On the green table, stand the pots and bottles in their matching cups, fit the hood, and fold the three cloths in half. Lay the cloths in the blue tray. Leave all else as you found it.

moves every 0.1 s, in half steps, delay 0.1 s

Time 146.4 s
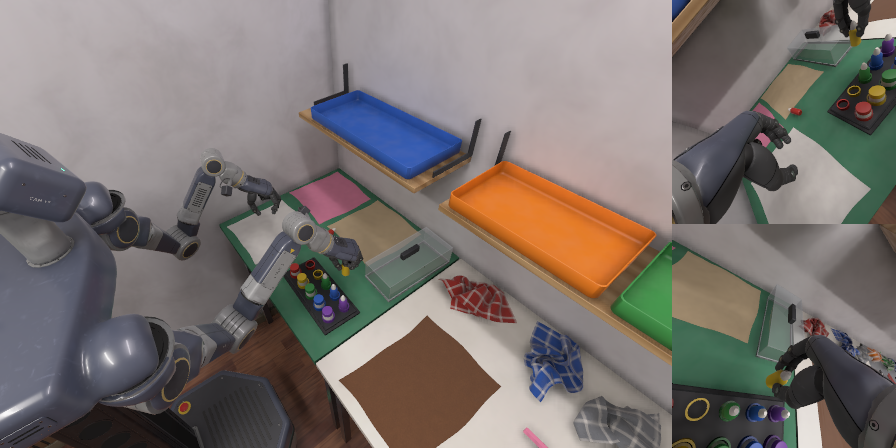C543 R494694410500600500596500529017t515531624i524563626m506563625r490543556l478542551e423688357 L430684464500600500403500476033t515478624i524430625m506430625r490460566l479461560e362693439

R474500512502468501500
R474500512502468501500
R476498512500470500500
R476498512500468500500
R474498512502468501500
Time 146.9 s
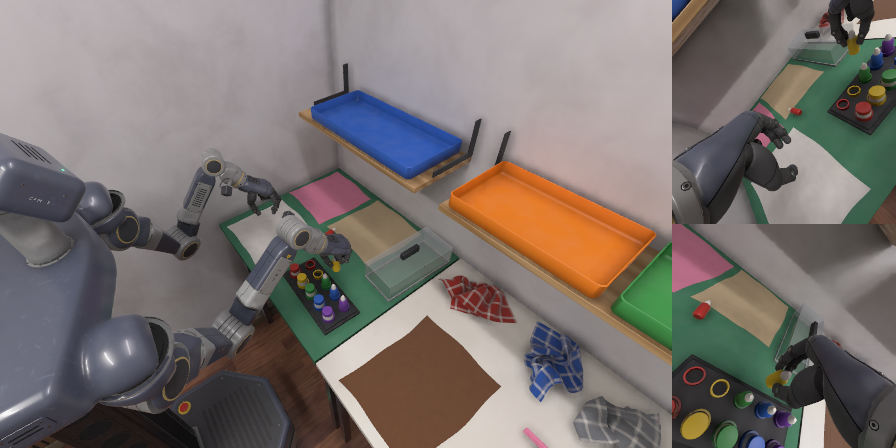C543 R487694414500600500583500556017t515531624i524563626m506563625r490543556l478542551e421690356 L430684464500600500403500476033t515478624i524430625m506430625r490460566l479461560e362693439

R474498512502470501500
R474500512500470500500
R474500512500468500500
R476498512502468501500
R477498511502470501500
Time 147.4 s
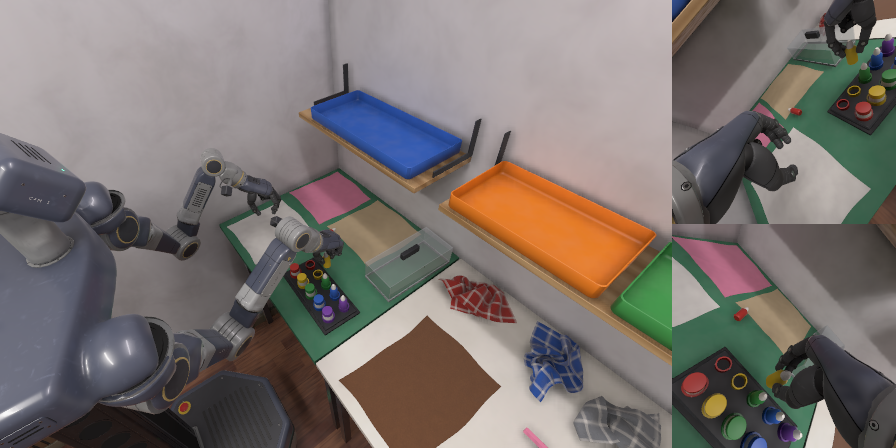C543 R480694418500600501562500579017t515531624i524563626m506563625r490543556l478542551e422691354 L430684464500600500403500476033t515478624i524430625m506430625r490460566l479461560e362693439

R478498509500472500500
R478500509500474500500
R479500510500476500500
R483508507500480500500
R487520504502484501500
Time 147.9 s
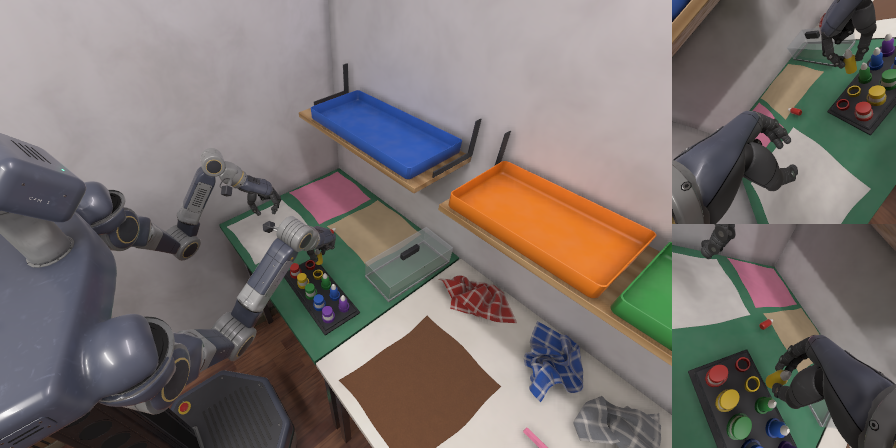C543 R473695422499600500539500592017t515531624i524563626m506563625r490543556l478542551e423691354 L430684464500600500403500476033t515478624i524430625m506430625r490460566l479461560e362693439

R493530501502490501500
R496532498
R499530497e489510490
R498528499
R499524497
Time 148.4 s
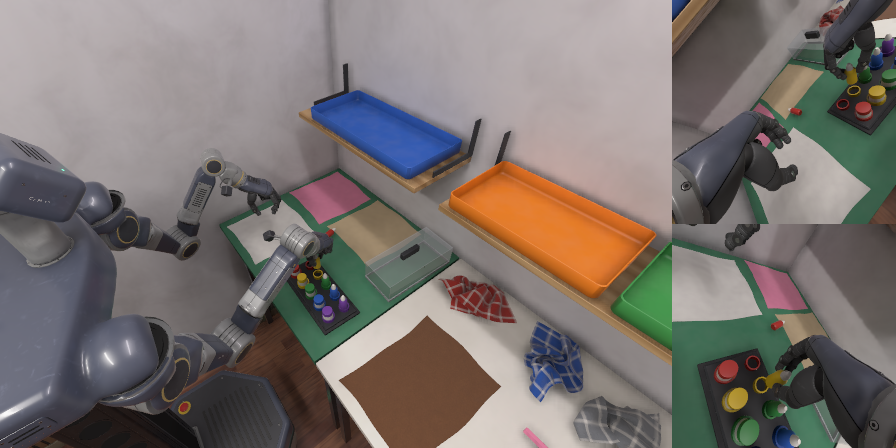C543 R472702423499600501531499595017t515531624i524563626m506563625r490543556l478542551e421693351 L430684464500600500403500476033t515478624i524430625m506430625r490460566l479461560e362693439

R499520497
R499518497
R499514497
R499510497
R499506497
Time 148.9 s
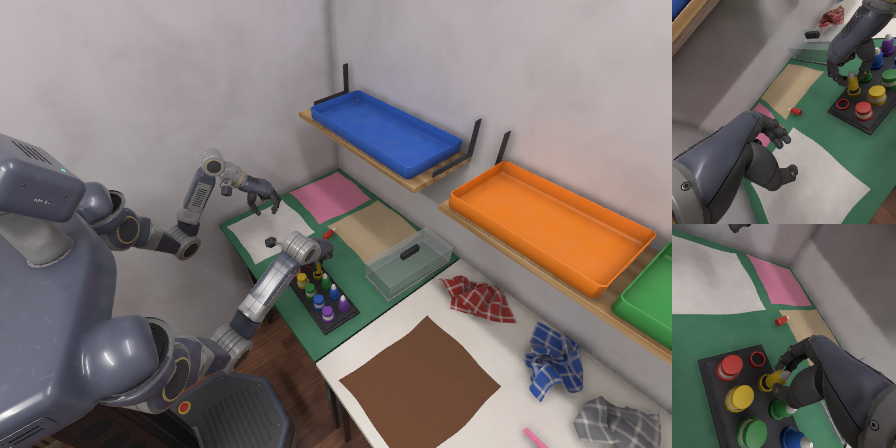C543 R472708423499600501532499595017t515531624i524563626m506563625r490543556l478542551e420695349 L430684464500600500403500476033t515478624i524430625m506430625r490460566l479461560e362693439

R499504497
hold
hold
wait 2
R499502497
R498506499
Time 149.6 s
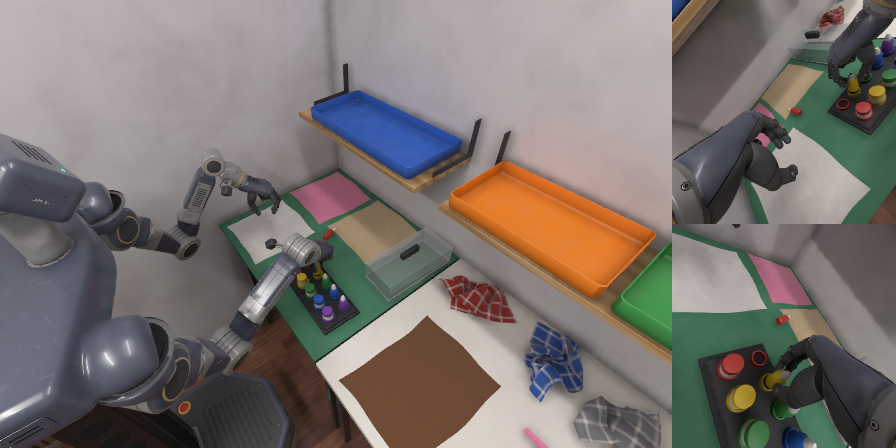C543 R471709423499600501532499595017t515531624i524563626m506563625r490543556l478542551e420696348 L430684464500600500403500476033t515478624i524430625m506430625r490460566l479461560e362693439

R498508499
R499508497
R501508498
R501508498
R499508497
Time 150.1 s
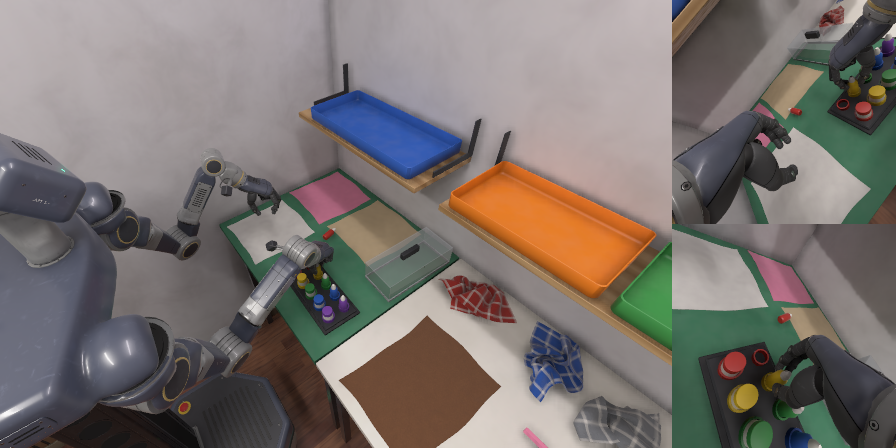C543 R471712423499600501532499595017t515531624i524563626m506563625r490543556l478542551e420696347 L430684464500600500403500476033t515478624i524430625m506430625r490460566l479461560e362693439

R499508497
R499506497500498500500
hold
hold
Rt501509498i499494499m500497499
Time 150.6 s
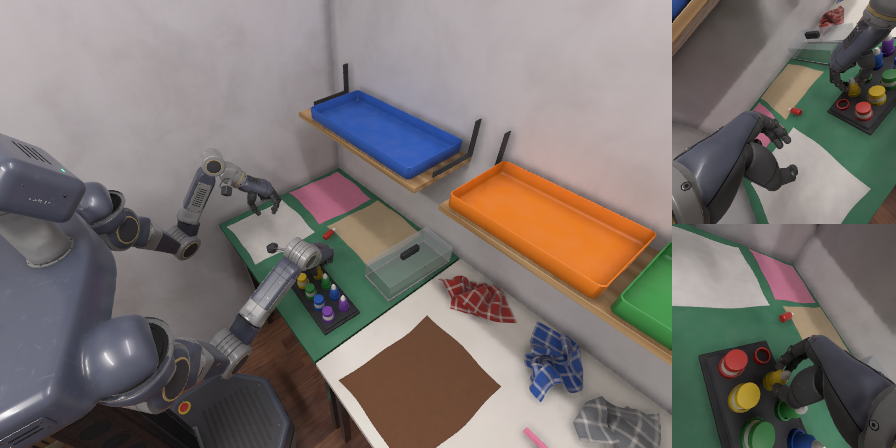C543 R471713423499600501531499595017t515531625i524563626m506563625r490543556l478542551e420697346 L430684464500600500403500476033t515478624i524430625m506430625r490460566l479461560e362693439

Rt500503500i500498500m500499500
Rt500499500i500501500m500501500
Rt500498500i500502500m500502500
Rt500497500i500503500m500503500
Rt500496500i500504500m500504500
Rt500494500i500506500m500506500r500500503l500498504
Rr500499504l500499503
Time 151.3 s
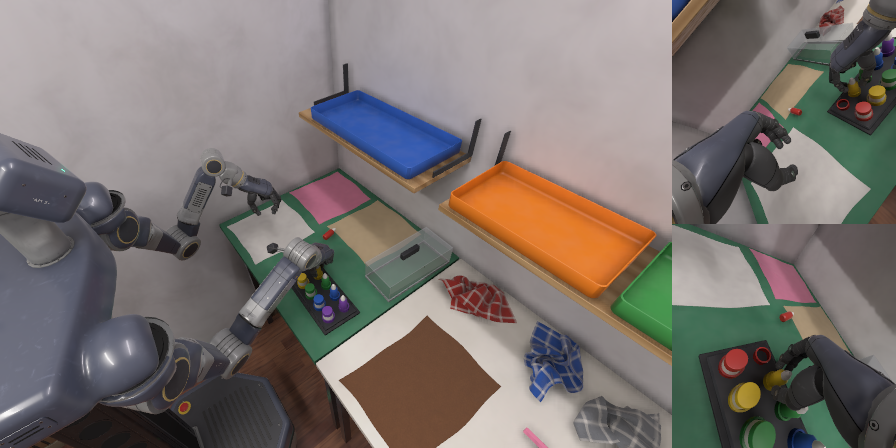C543 R471714423499600501531500595026t515526625i524568626m506567625r490543556l478542551e420697346 L430685464500600500403500476033t515478624i524430625m506430625r490460566l479461560e362693439

Rr500498507l501498505
Rr500499504l501500503
Ri499500499r500501503l500500503
Rr500500502l500500502
Rr500499503
Rl500500501
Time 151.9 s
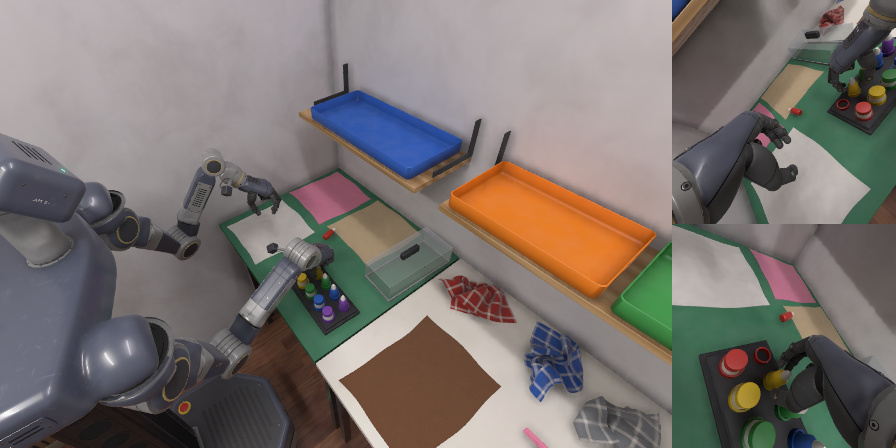C543 R471714423499600501531499595033t515523625i523571625m506571625r490541564l478540558e420697346 L430684464500600500403500476033t515478624i524430625m506430625r490460566l479461560e362693439

Rl500500501
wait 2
R499496497
R499492497l501499501
R499486497
R499480497
R501474498
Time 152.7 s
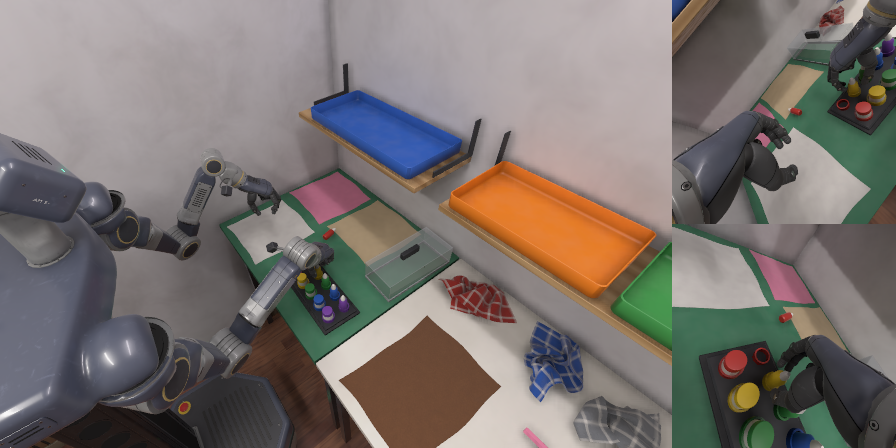C543 R471712423499600501531499595033t515523625i523571625m506571625r490540566l479539560e420696347 L430684464500600500403500476033t515478624i524430625m506430625r490460566l479461560e362693439

R501470498
R499466497
R499460497
R499458497
R499458497
